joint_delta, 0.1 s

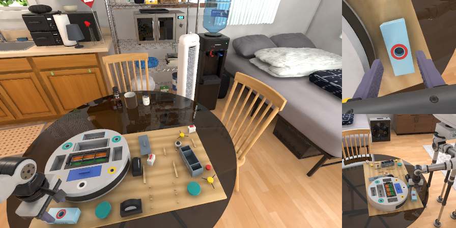R joints -91 101 101 118 85 74 87, 601 240 81, 0 0 -100, -93 37 0, 52. Torso joints 591. Base. Camera 250 -32 655, 73 -30 -61, -37 -93 0

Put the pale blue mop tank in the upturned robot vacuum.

R504492513498512493497500 B500500500
